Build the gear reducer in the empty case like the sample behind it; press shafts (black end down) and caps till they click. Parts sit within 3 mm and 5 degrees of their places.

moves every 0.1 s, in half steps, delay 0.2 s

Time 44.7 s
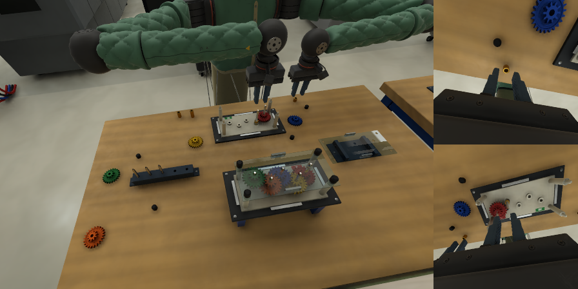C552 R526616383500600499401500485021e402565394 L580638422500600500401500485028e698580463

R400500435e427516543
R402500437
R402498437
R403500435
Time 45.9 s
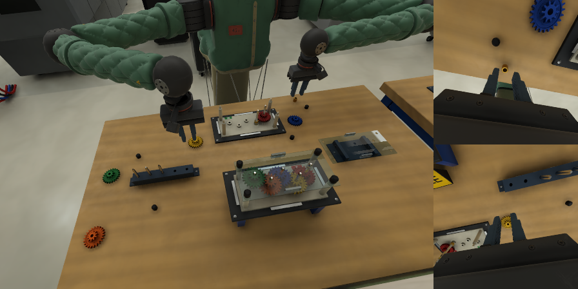C552 R468618344500600500401500485021e367574420 L579638422500600500401500485028e698581463

R411520444
R434526458
R461526474
R485518490
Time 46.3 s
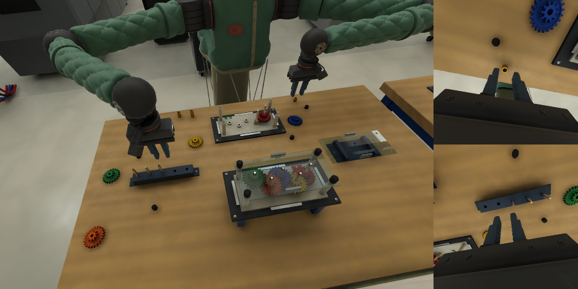C552 R450622332501600500401500485021e363577424 L579638422500600500401500485028e698580463

hold
hold
hold
R501496501
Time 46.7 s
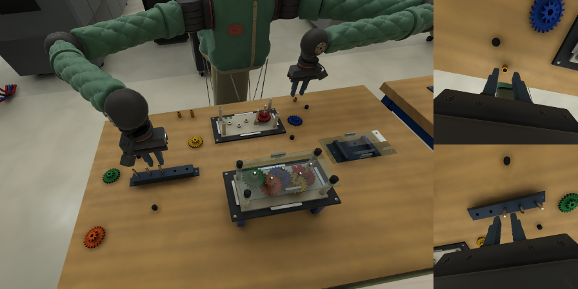C552 R448625330500600499401500485021e362578424 L579638422500600500401500485028e698580463

hold
R504496501 L503498503
hold
R504494501
L503498503
hold
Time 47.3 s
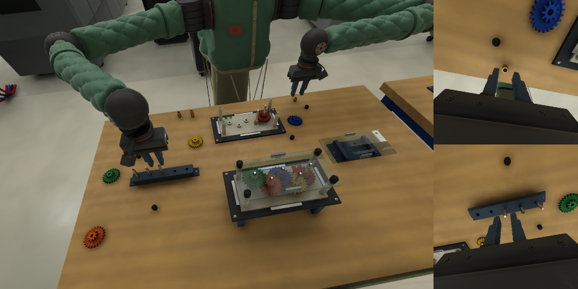C552 R448625330500600499401500485021e362578424 L579638422500600500401500485028e698580463

hold
R501516504e510504487
R501536504e509508492
R500546503
